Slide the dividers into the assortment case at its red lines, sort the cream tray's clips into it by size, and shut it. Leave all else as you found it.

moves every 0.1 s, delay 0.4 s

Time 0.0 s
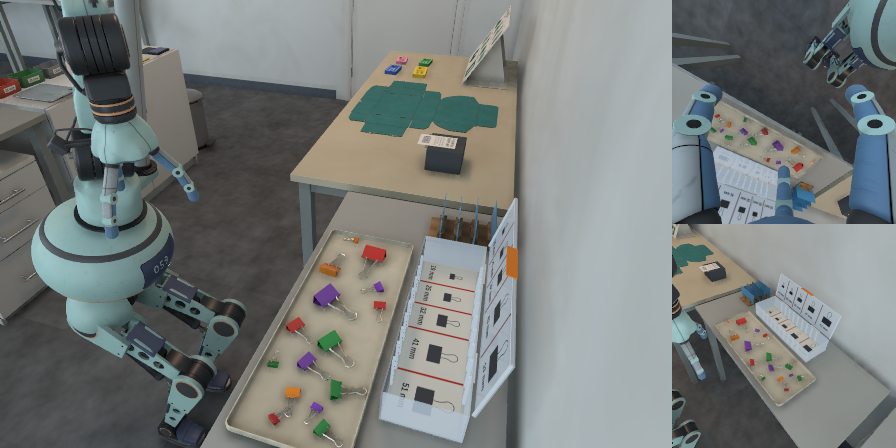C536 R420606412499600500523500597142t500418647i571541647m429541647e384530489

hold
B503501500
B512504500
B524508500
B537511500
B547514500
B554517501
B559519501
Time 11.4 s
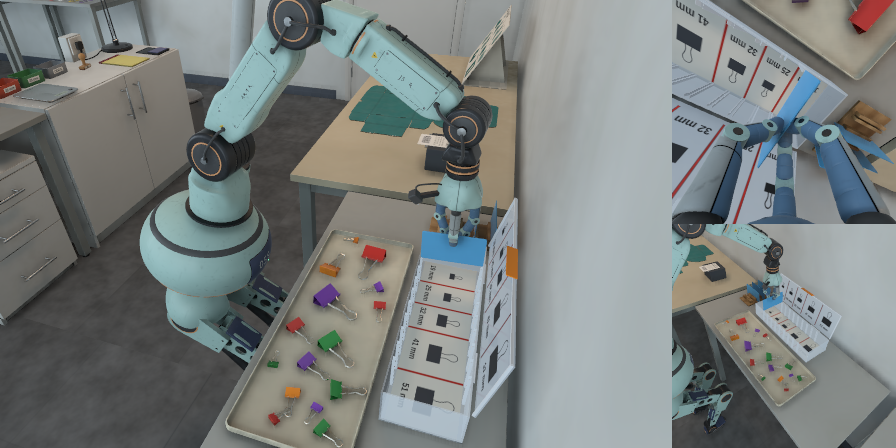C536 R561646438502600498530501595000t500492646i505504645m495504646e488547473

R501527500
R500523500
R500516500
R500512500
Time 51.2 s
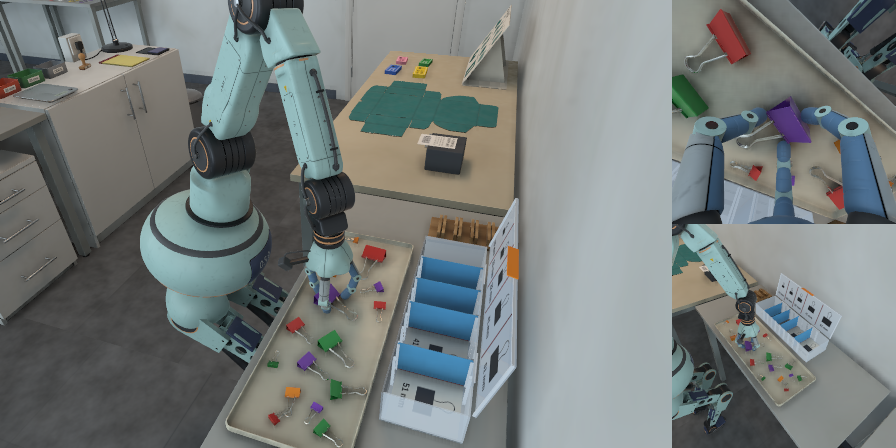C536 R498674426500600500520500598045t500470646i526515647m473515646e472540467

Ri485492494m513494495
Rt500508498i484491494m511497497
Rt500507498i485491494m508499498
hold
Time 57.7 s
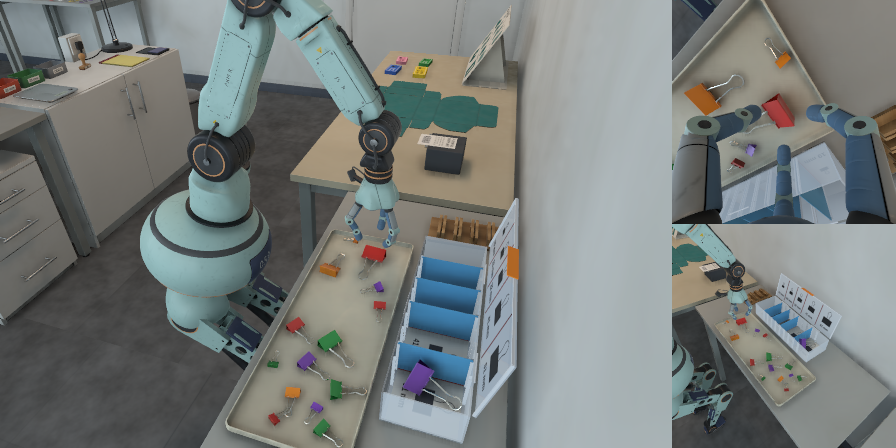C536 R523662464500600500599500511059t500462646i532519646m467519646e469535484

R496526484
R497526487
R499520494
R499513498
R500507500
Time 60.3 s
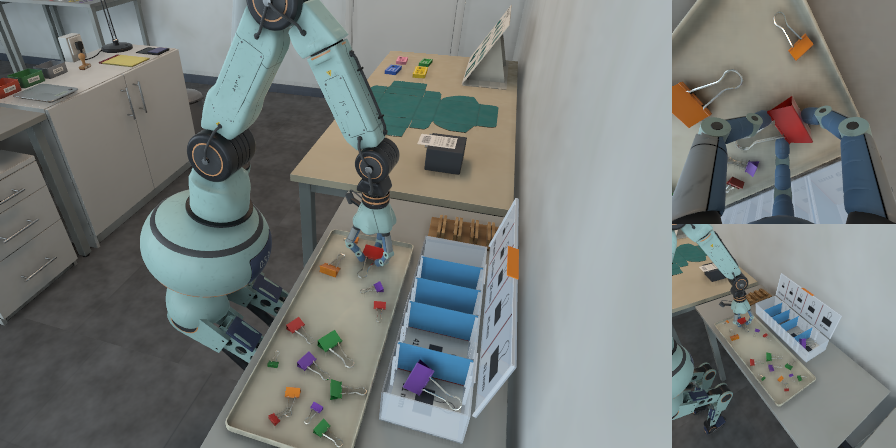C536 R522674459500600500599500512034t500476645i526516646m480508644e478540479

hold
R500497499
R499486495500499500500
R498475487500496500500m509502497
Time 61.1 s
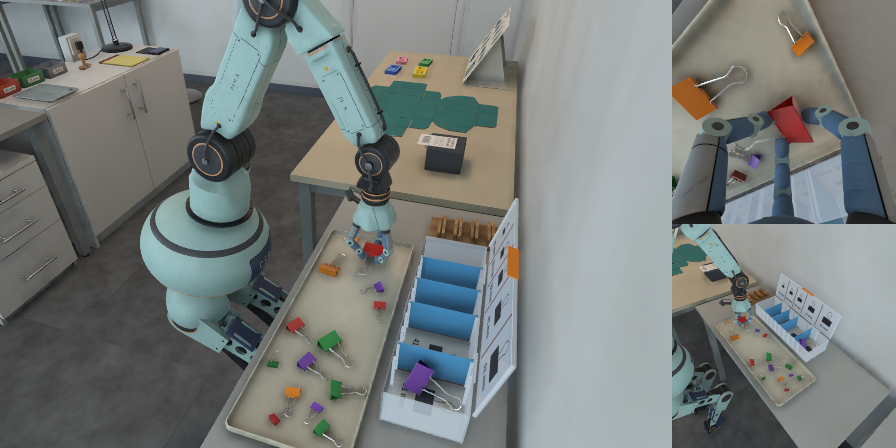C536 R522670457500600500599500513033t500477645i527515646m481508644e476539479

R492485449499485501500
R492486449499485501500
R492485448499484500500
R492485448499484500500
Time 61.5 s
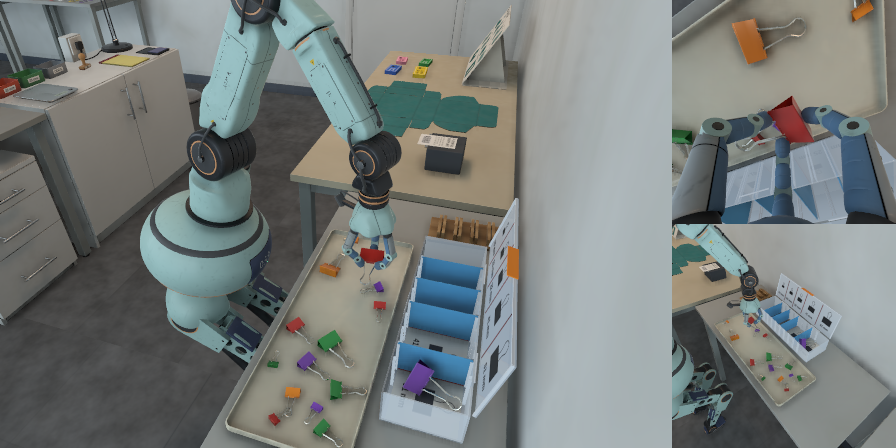C536 R519662439501600501595499532033t500477645i527515646m482509644e471537477

R494486449499485500500
R497487449499485500500
R507490451499484500500
R519494453499484500500t500505499m508503499
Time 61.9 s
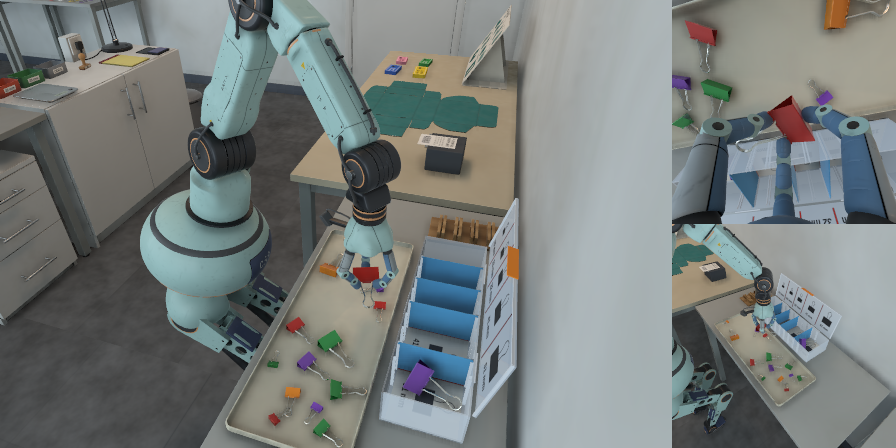C536 R515655416500600501585499553034t500478645i528515646m482510644e472539470

R529498456499484500500
R534500459499484500500t500506498i484492494m508496497
R536500460499484500500
R534503462499486500500
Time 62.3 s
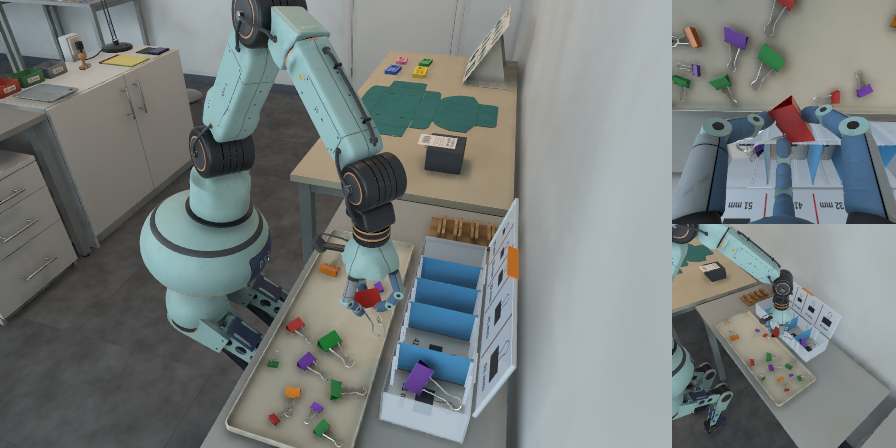C536 R517650395500600501570499571034t500478645i528515646m482510644e474544459

R528515470499489499500
R519527480499492499500i485490494m509499496
R510531490
R503528497
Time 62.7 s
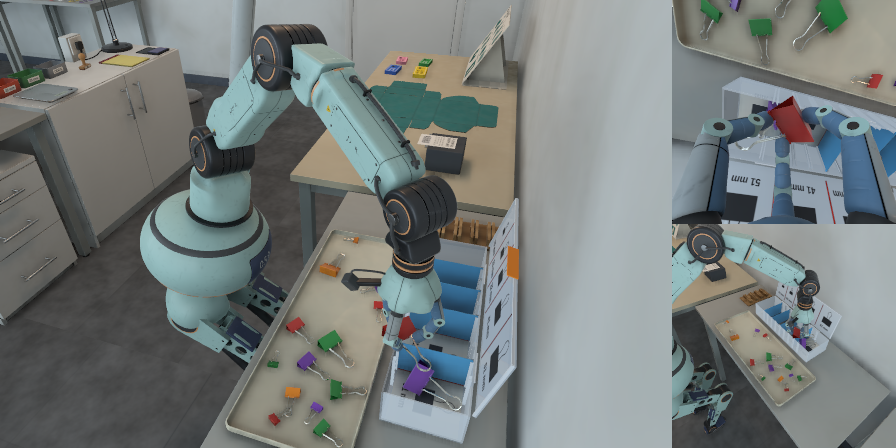C536 R531649376499600501551500586033t500478645i527516646m481508644e483557445

R500517500
Rm508501497
R500501500500500500500i486494496m508500498
Rt500504499i492497498m506497498
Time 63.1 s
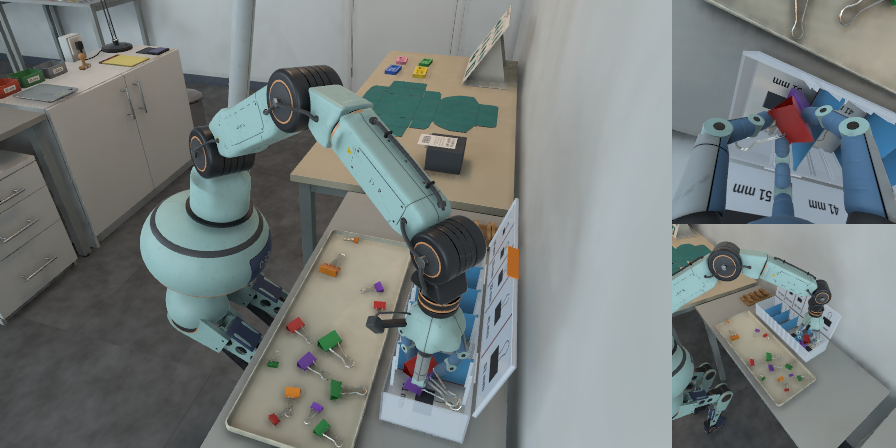C536 R538660369500600500543500590033t500478645i527515646m482508644e489571436

R500500500i495498499m504496499
Rt500503500i498500500m502498500
R500499500t500497501i504503502m496501502
R500497500t500487503i514508504m486507504
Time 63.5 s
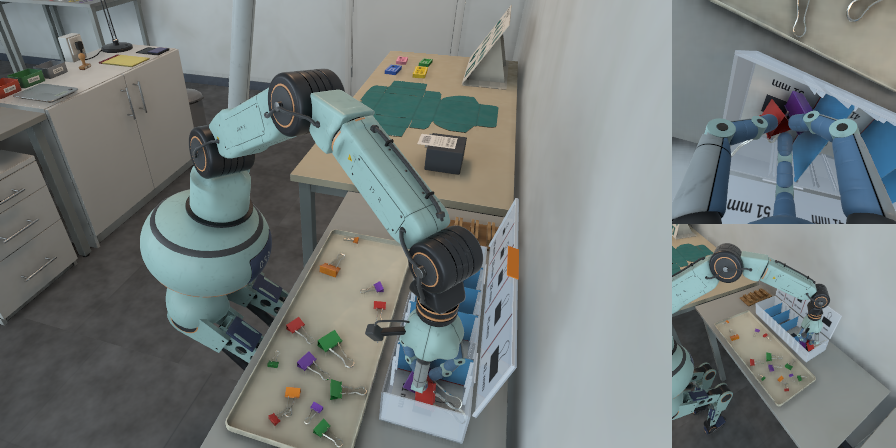C536 R538663369500600500543500590014t500483643i513507641m489508641e490572435

R500487500t500481503i520511505m480511505
R500478500t500484502m482510503
R500479500i510506502
R500485500
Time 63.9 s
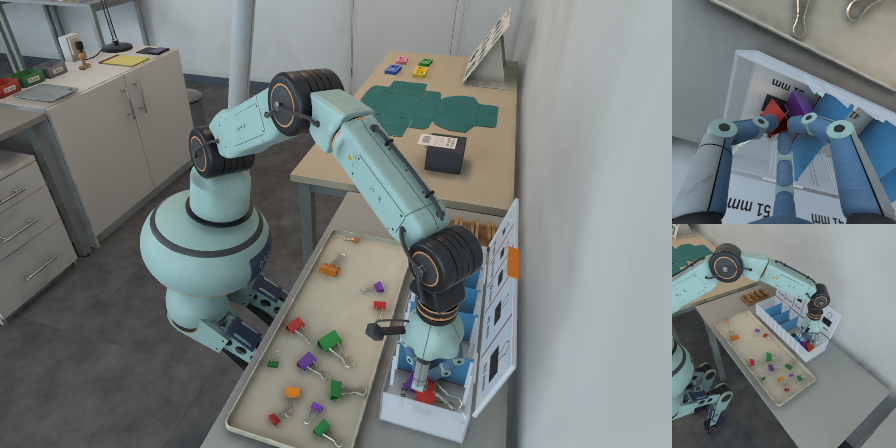C536 R538663369500600500543500590014t500483644i513507642m489507642e490572435

R500492500
hold
hold
hold
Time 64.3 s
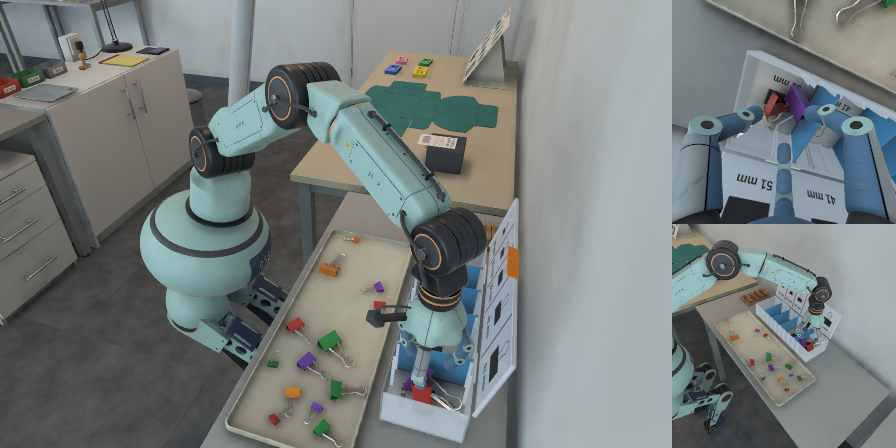C536 R538655369500600500543500590055t500464646i531518647m469518646e489570436

R492496505500497500500
R485493510500494500500
R488494508
hold
hold
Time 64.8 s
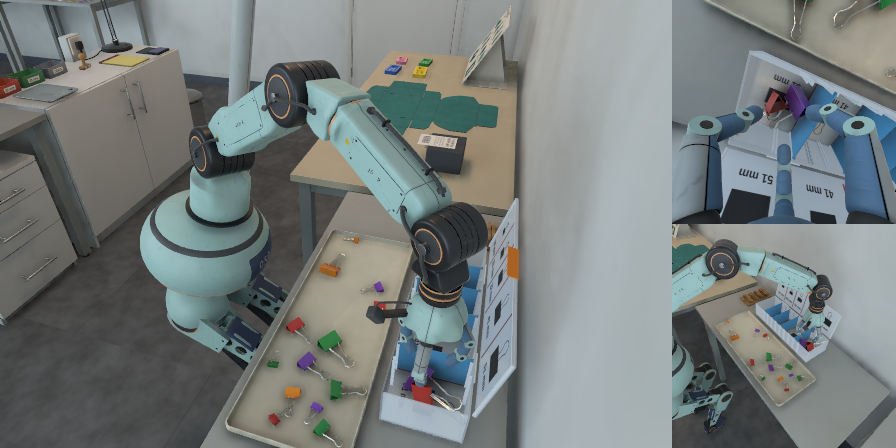C536 R537654369500600500542500591057t500464646i532518647m468518646e489569437

hold
Rt500499500
Rt500493502i506503501m495503502
Rt500480504i518511503m482510504
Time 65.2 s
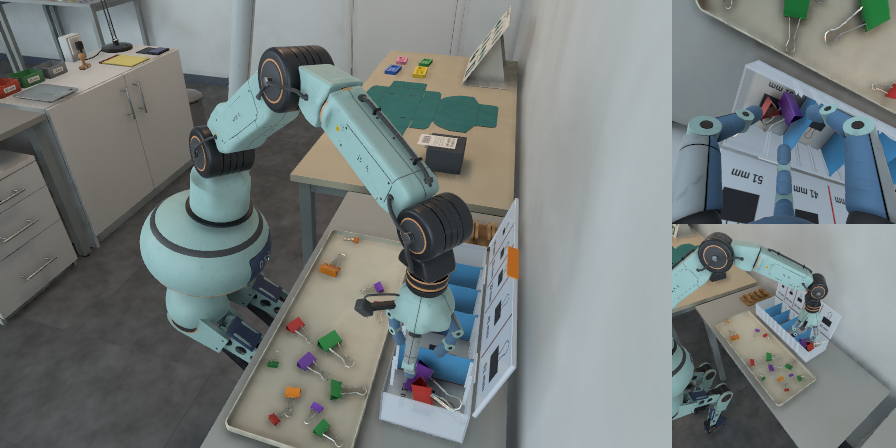C536 R533652372500600500538500593057t500464646i532518647m468518646e486564439

Rt500466502i531518501m469518502
Rt500463498i532519498m468519498
Ri522513496m478513496
Rt500487497i511506497
hold
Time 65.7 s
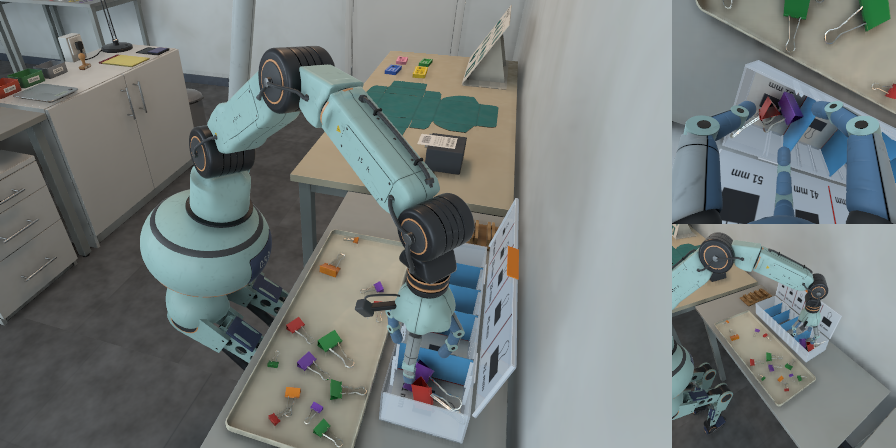C536 R534652372500600500538500593083t500450650i543525650m457525650e486564439

hold
R490501507t500504500i497498500m503498500
R478502515t500514500i489494500m510494500
R469501521500499500500m510494500
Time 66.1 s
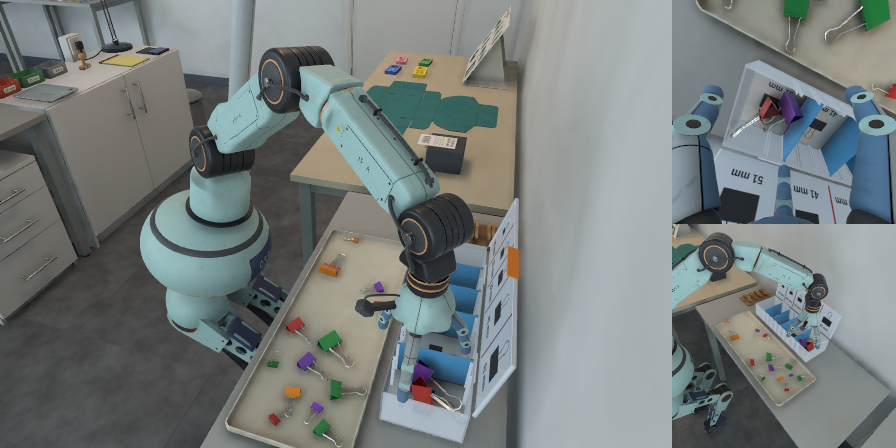C536 R534652372500600500538500593142t500418647i570541647m430541647e486564439

R464502524t500510499i490495499m509495499
R462504525t500506500i490494500m509495500
R463505525t500505500i490494500m510494500
R463510525500499500500t500505500i489493500m510494500
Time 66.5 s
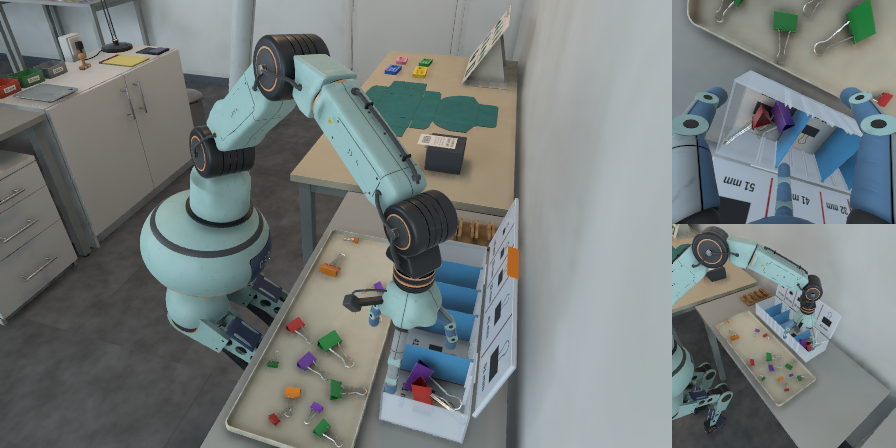C536 R527653376500600500538500593130t500427647i563536647m437537647e484560442

R465514524t500506500i490494500m510494500
R470514520t500507500i490494500m510494500
R477511515t500508500i489494497m510494499
R488506508t500509499i490494493m510494494
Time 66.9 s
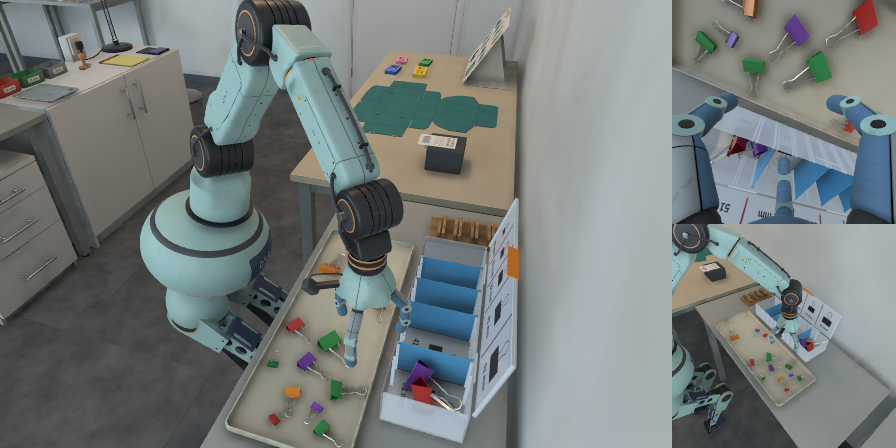C536 R511655387500600500537500593106t500436647i551530647m448530647e476549451

R496502503500500501500t500509500i495497497m509495493
R500500500t500509500i496498495m505497494
Rt500512494i498499497
Rt500507496i499499499m501499499
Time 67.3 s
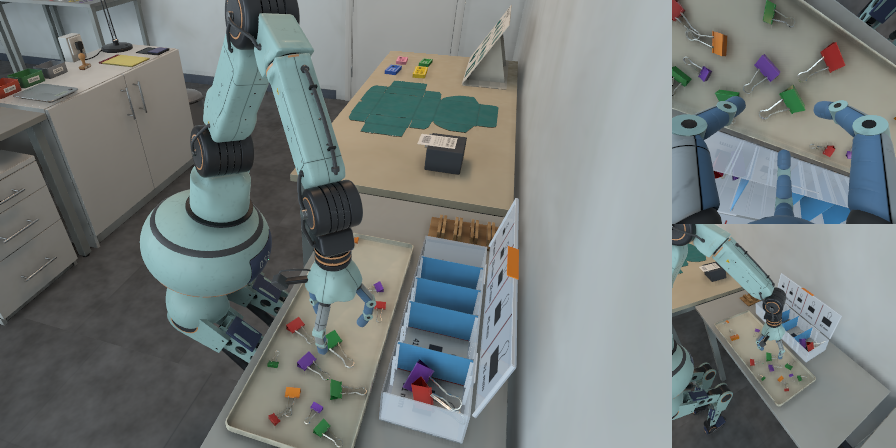C536 R500660395501600500536500593080t500445647i538522645m460523646e471544456

Rt500503501i495497498m505497498
Rt500500501i500500499m500500499
Rt500504498i499499500m501500500
R500503500t500507495i496498499m504498499
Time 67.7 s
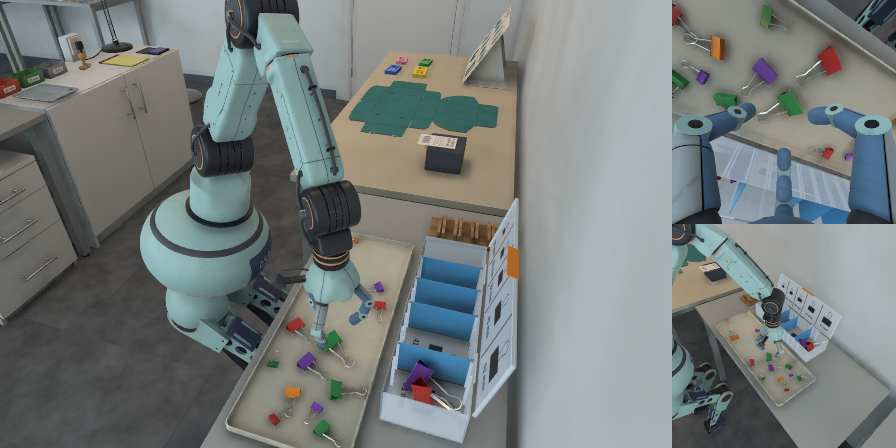C536 R499660395500600500536500593061t500459643i532519639m468519639e471544457

R500515501t500501497i501501501m498501501
R500525503t500499497i502501500
R501519502
R501507501t500500499i502501500
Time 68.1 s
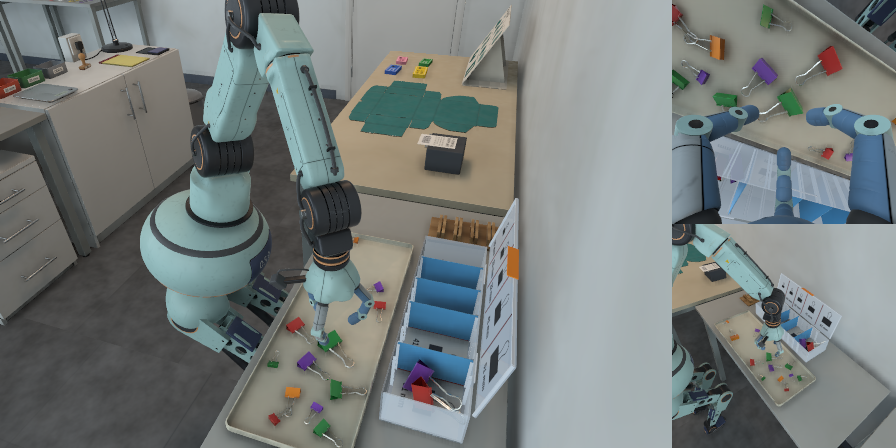C536 R499660395500600500536500593057t500462643i531518639m469518638e471544456

hold
hold
R500511500t500502498i496498494m504498494
R500521500t500505494
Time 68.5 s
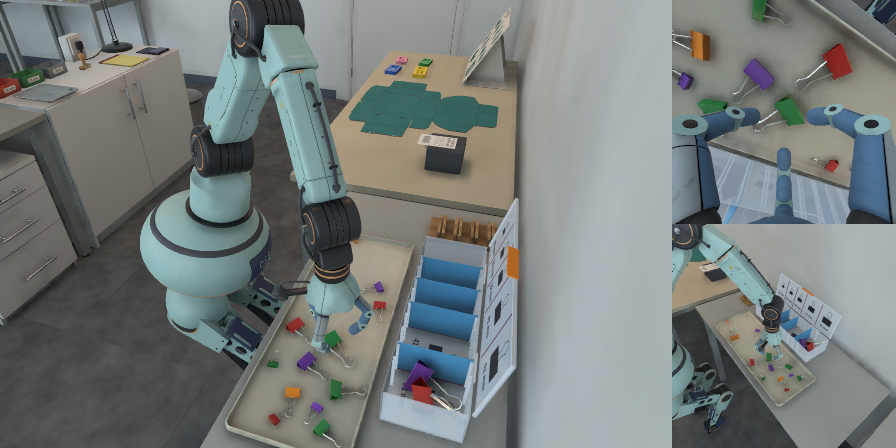C536 R500668396500600500536500593058t500463639i532518639m468518639e473546453

R500521500i496498495m504498495
R500517500i496498498m504498498
R499511500i496498499m504497499
R499506500t500501500i496497500
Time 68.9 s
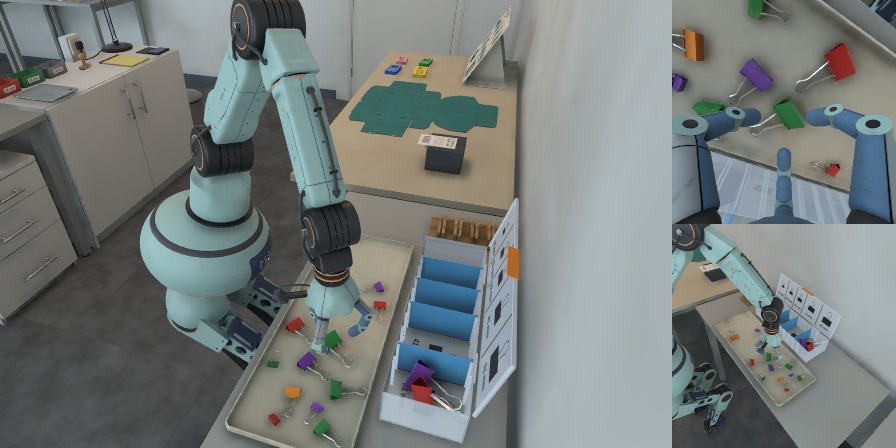C536 R500671396500600500536500593054t500464638i530517636m470517636e474547452

R500502500t500503500i496497500m505497500
Rt500504500i496497500
Ri496498500m504498500
Rt500505500i500501500m501500500
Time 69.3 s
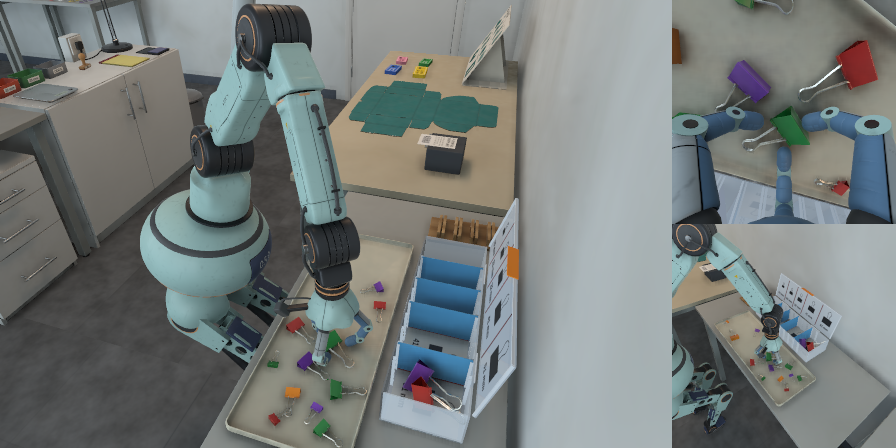C536 R500678396500600500536500593044t500468633i525515632m475515633e476550449

Rt500506500i500501500
Rt500500499i498499499m501500499
Rt500500498i494497497m505498497
Rt500502498i491495496m508496496
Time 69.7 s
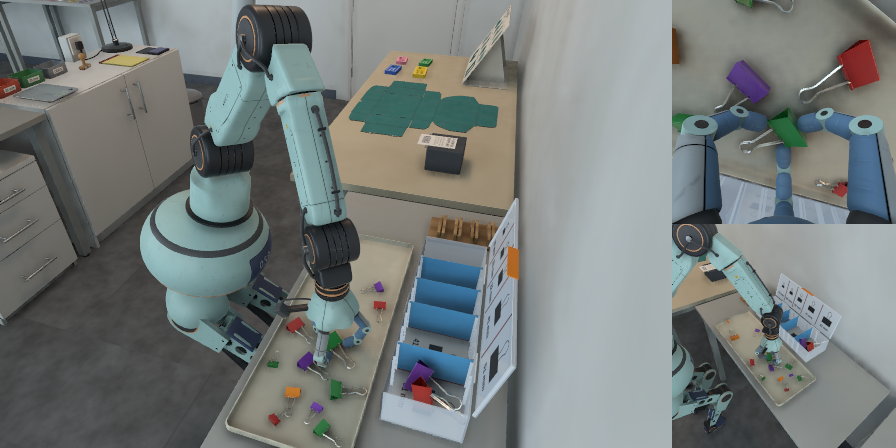C536 R500678396500600500536500593037t500471633i522512633m478512633e476551448

Ri494497497m506497497
Rm505499498
R500497500
R504484500
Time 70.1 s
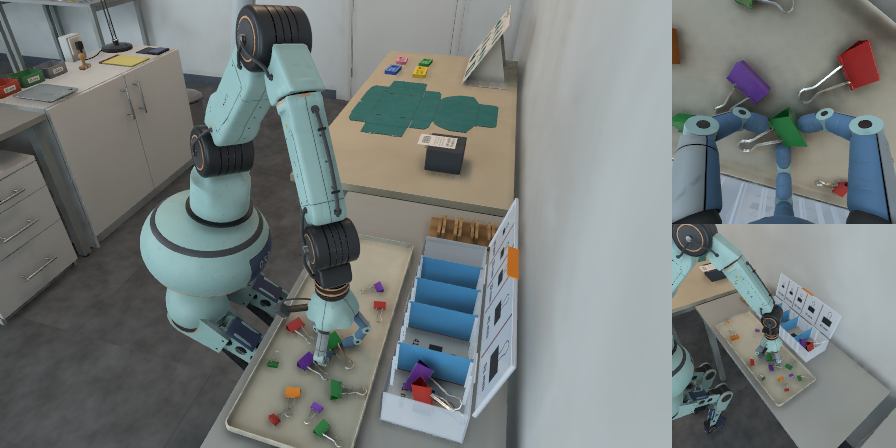C536 R500678396500600500536500593034t500474632i522512632m479512632e476551448

R510470500500501500500
R522463500500503500500
R534462499500505500500
R542465499501506500500
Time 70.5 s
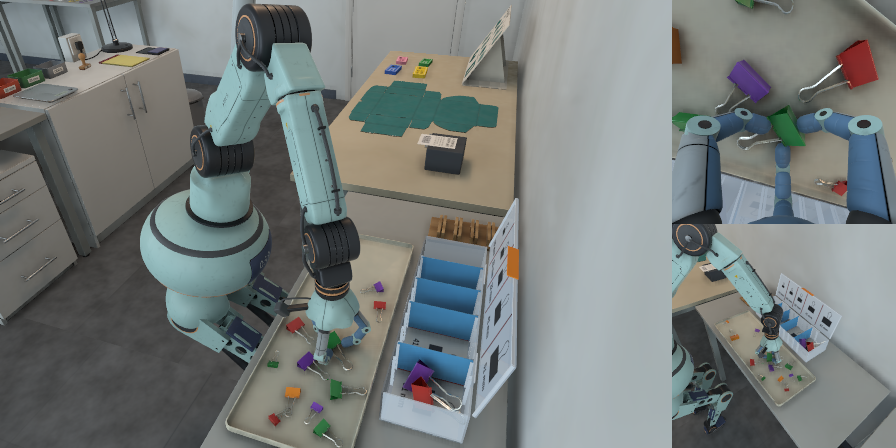C536 R500677396500600500536500593032t500475632i521512632m480510632e476550449

R545471500501507500500i493497497m505499498
R549482500500507500500t500502499m506499498
R553493499500507499500m505500498
R554501499500506499500i493497496m506499498
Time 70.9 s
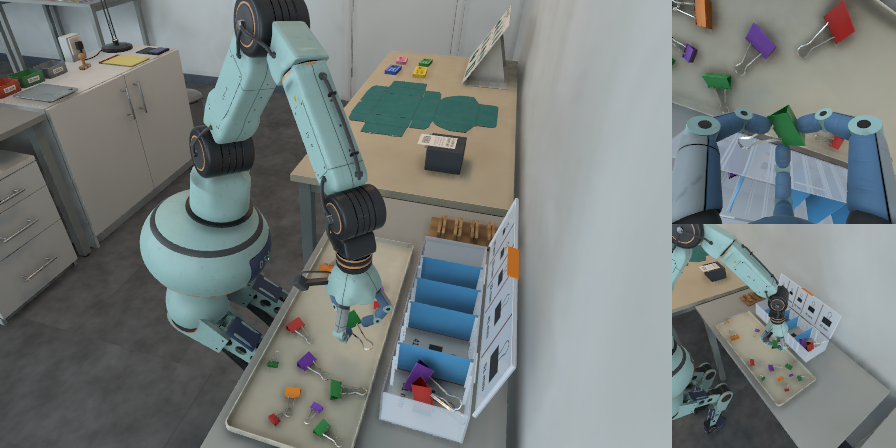C536 R511661396500600499541501591032t500475632i521512632m480510632e475547455

R550507499500505499500i492496496
R532517500500504499500i493497496m505500498
R512524500i492497496m506500498
R501517500i493497496m505500498
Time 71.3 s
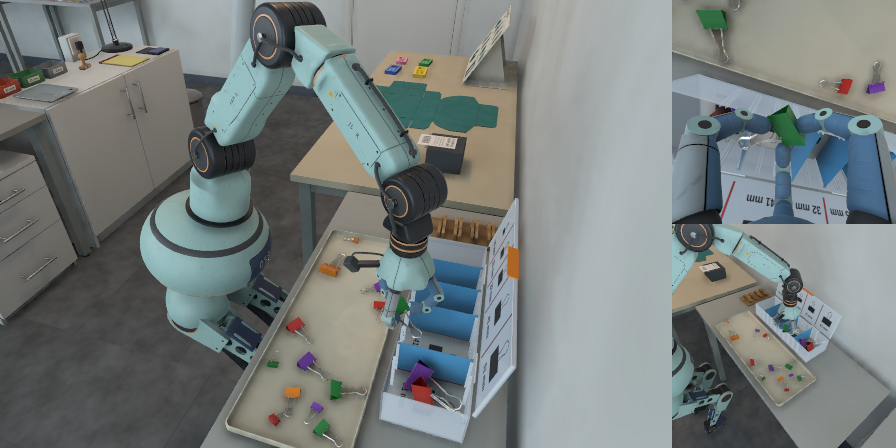C536 R533654395500600500551500586031t500476632i521511632m480510632e482551455

Rt500501499i494498497m504501499
hold
hold
Rt500503499i494497498m505497498
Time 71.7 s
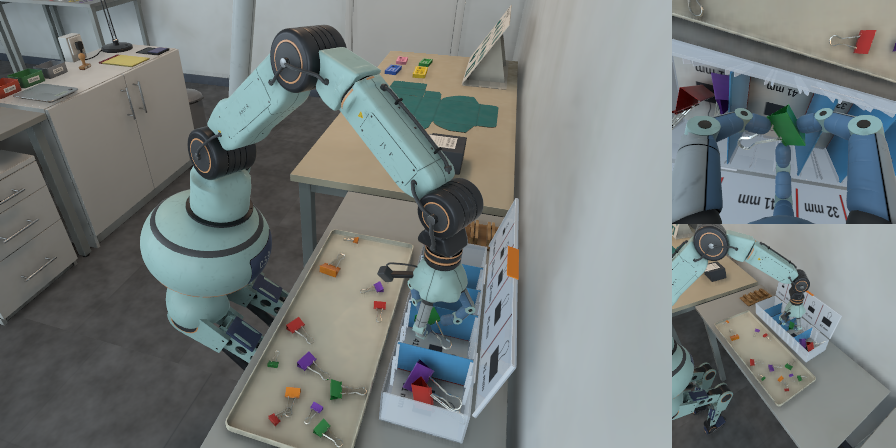C536 R544662395500600500554500584031t500476632i521511632m480510632e491559451

R500500500
Rt500502499i495497498m503497498
R500498500t500499500i501500499m499501499
R500494500t500494501i506504501m493504501
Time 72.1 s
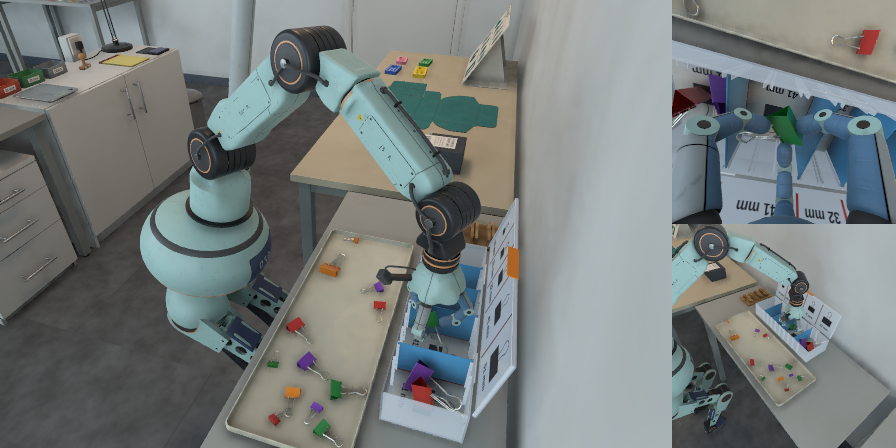C536 R544662395500600500554500584031t500475632i520512632m481512632e491559450

R500487500t500493501i508505501m491505501
R500487500t500494501i507504501
hold
Rt500499500
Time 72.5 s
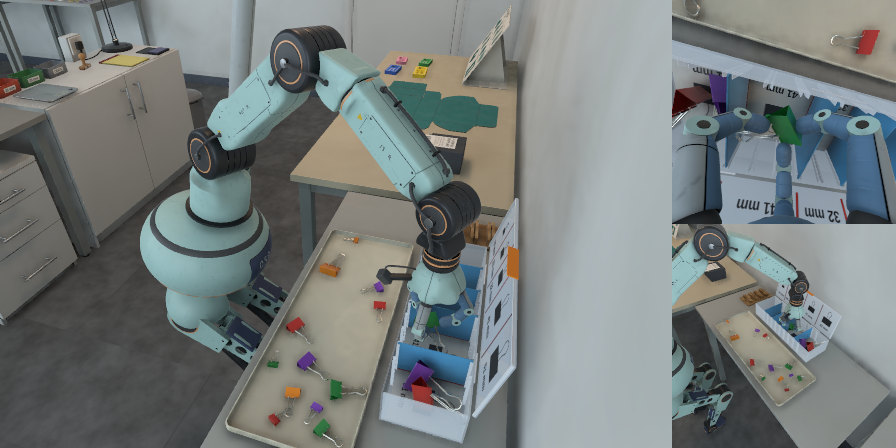C536 R544661395500600500554500584034t500473632i521512632m480512632e490559451

hold
hold
R498500499500501500500
R489500493500507500500
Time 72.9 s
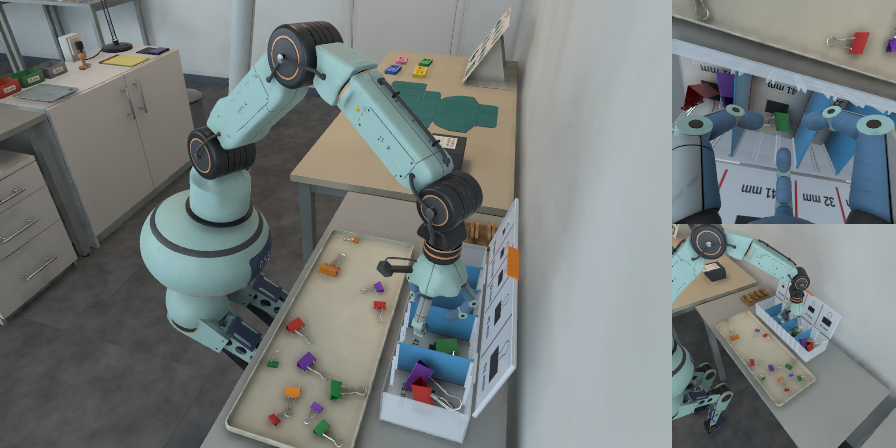C536 R544657395500600500554500584048t500467633i528516633m472516633e490558451

R478499488500514500500
R472499484501518500500
R469500483501519500500
R469500483500519501500
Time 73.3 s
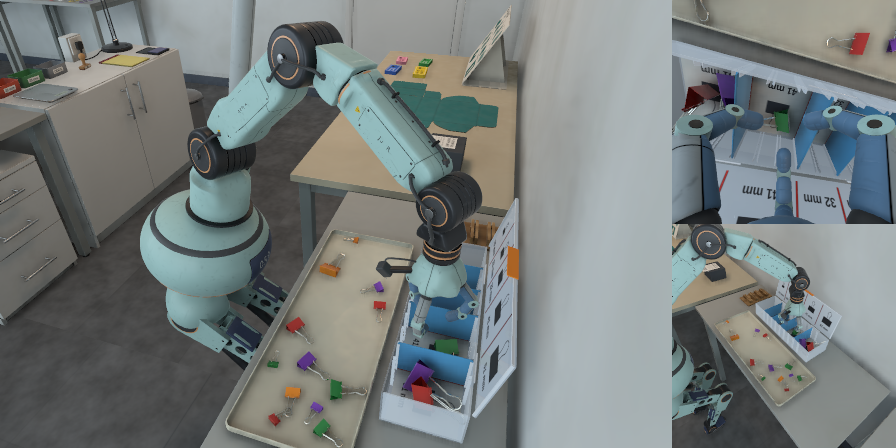C536 R542658394500600500558500582049t500467633i528516633m472516633e489557451

R469500483500520501500
R470499483500519500500
R470499483500519500500
R470499483500519501500
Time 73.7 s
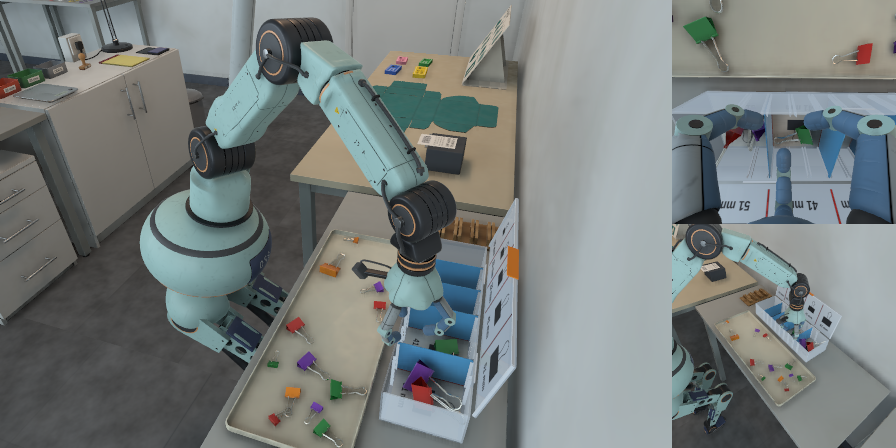C536 R531657388500600500576499565049t500467633i528516633m472516633e485556449

R470501484500519501500
R471506485500519500500
R474510486500519500500
R478515487500518500500
